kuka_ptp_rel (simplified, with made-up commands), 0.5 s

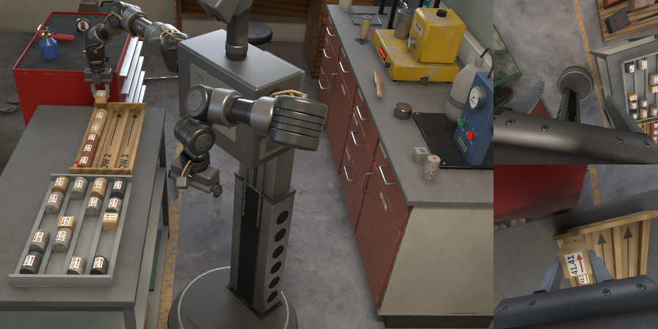R joints 75 97 -140 53 -31 35 15, 67 -853 928, 0 0 -100, -77 64 0, 45. L joints 133 39 -111 135 -71 28 -155, 385 246 1242, 0 0 -100, 34 -94 0, 110. Torso joints 877. Base. Camera 978 1039 2128, -55 -57 -61, -75 66 5

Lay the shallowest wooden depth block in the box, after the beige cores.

R: PTP_REL {A1 -3.51, A2 -3.60, A3 -8.89, A4 -0.57, A5 15.13, A6 2.76, A7 11.94}
R: GRIP(29.3)
L: PTP_REL {A1 -0.01, A2 0.05, A3 -0.03, A4 -0.03, A5 -0.02, A6 -0.01, A7 -0.08}
